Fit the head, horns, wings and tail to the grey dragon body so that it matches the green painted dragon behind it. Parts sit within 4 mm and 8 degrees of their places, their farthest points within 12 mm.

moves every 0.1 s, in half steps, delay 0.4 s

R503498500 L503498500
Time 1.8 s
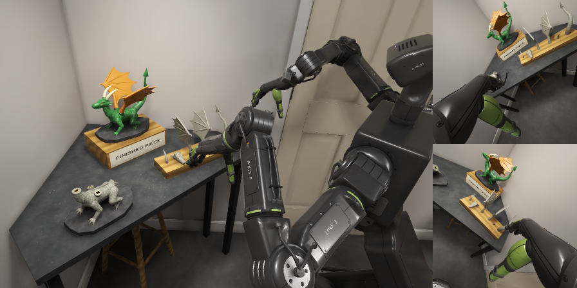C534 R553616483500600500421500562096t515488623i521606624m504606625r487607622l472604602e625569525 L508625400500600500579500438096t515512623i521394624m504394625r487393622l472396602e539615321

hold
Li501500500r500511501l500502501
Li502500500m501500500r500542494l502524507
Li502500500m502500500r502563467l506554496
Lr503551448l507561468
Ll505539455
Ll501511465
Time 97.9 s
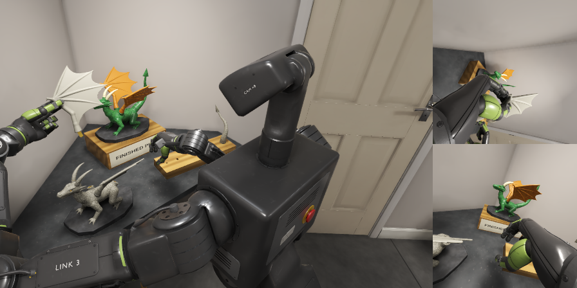C534 R456654451458590514454466582039t515519624i523574625m506574625r490540566l479539560e542670445 L397597426563469571554452431003t514462624i523446625m506444625r490457556l478459551e420625313

R422516532478498493500e456438550 L486580529484484501500t501486495i499507497
R419516532476498492500e453438537 L489584518483486502500
R422516532476498492500e448450514 L494588500481488503500
R426514528479498495500e448458496 L501586483481490506500
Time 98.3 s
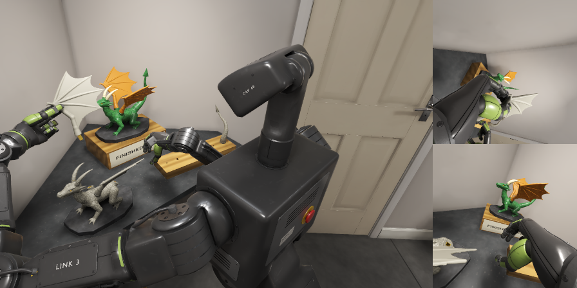C534 R447656455460592508453473584039t515519624i523574625m506574625r490540566l479539560e536664449 L395606431560472575557449435003t514462624i523446625m506444625r490457556l478459551e420628316

R442512522486498496500 L513582472483494508500
R458506516493498498500 L522574470485496508500
R480504510497500500500 L525560477490498504500
L522544486
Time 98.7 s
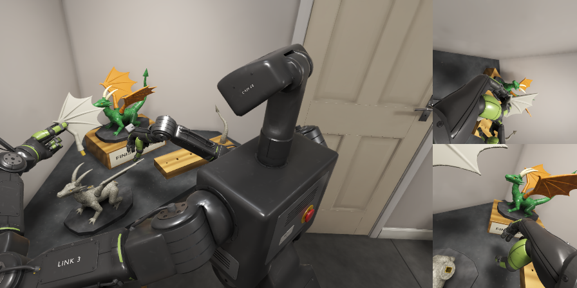C534 R430661461466594491450491586039t515519624i523574625m506574625r490540566l479539560e525653453 L392626434553483583564443448003t514462624i523446625m506444625r490457556l478459551e421630313

L515522492
R503498500 L506504497
hold
hold
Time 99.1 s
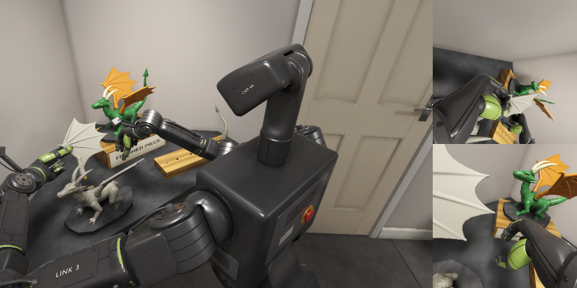C534 R422663464468594486449496586039t515519624i523574625m506574625r490540566l479539560e521649452 L395641429551492586567441455003t514462624i523446625m506444625r490457556l478459551e423632307

hold
hold
R506496500 Li499506498m499510495
R506494500
hold
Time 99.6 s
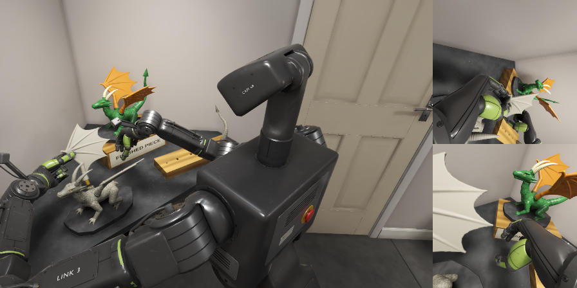C534 R421663464468594486449496586039t515519624i523574625m506574625r490540566l479539560e521649452 L396643428551492586567441455003t514462624i523446625m506444625r490457556l478459551e424632307

hold
R503498500
hold
L504500499
L507504499500498497500
L509506498500496497500
L509506498
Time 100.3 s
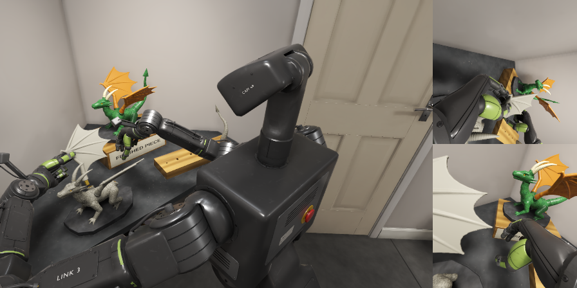C534 R422663464468594486449496586039t515519624i523574625m506574625r490540566l479539560e521649452 L396643428551492586567441455003t514462624i523446625m506444625r490457556l478459551e424632307

L509506498
L507508499
L507504499
hold
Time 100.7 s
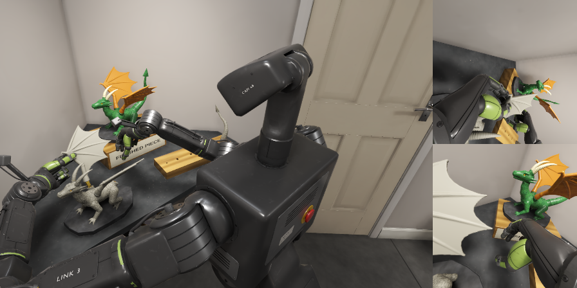C534 R422663464468594486449496586039t515519624i523574625m506574625r490540566l479539560e521649452 L397645428549492587567440456003t514462624i523446625m506444625r490457556l478459551e424632306

L504498499
hold
hold
L506504497t501484494i498508497m500511494
